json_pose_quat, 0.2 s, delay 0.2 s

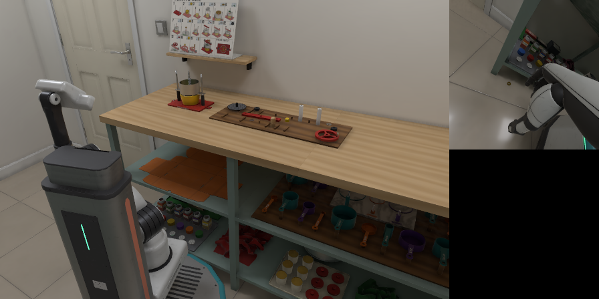R 352 388 201, 0 -1 -100, 90 -44 0, 82, tips 21 -4 176, 22 137 178, 9 62 105, -14 57 94, -30 56 84. Base. Camera -795 -582 1495, 84 25 -48, 27 -96 -3
{"arm": {"position": [0.352, 0.388, 0.201], "rotation": [0.004, 0.848, 0.530, -0.003], "gripper": 0.082, "thumb": [0.021, -0.004, 0.176], "index": [0.022, 0.137, 0.178], "middle": [0.009, 0.062, 0.105], "ring": [-0.014, 0.057, 0.094], "little": [-0.030, 0.056, 0.084]}, "base": [0.000, 0.000, 0.000]}

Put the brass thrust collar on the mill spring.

{"arm": {"position": [0.354, 0.388, 0.177], "gripper": 0.089, "thumb": [0.021, -0.010, 0.176], "index": [0.022, 0.142, 0.178], "middle": [0.008, 0.062, 0.105], "little": [-0.030, 0.056, 0.085]}}
